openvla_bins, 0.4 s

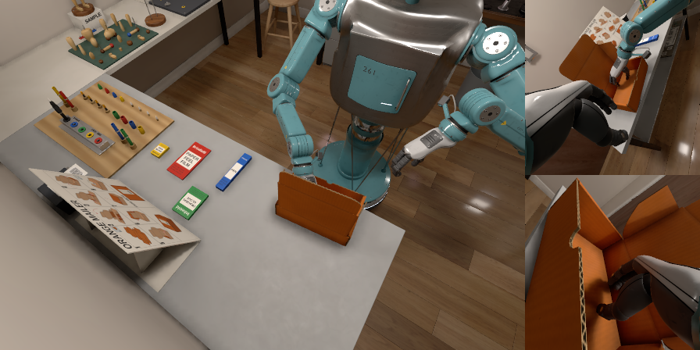R 147 124 903, -11 77 63, 38 62 -69, 43, tips 16 18 124, 21 77 126, 4 77 125. L 409 -25 784, 5 55 83, 92 -34 17, 45, tips 15 -17 124, 21 -77 125, 5 -77 125. Base. Camera 853, -5 -55 -83

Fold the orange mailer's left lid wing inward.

109 152 114 128 128 128 120 126 127 128 128 128 128 128 128 128 128 128 128 128 128 128 121 128 128 128 128 128 128 128 128 128 128 128 128
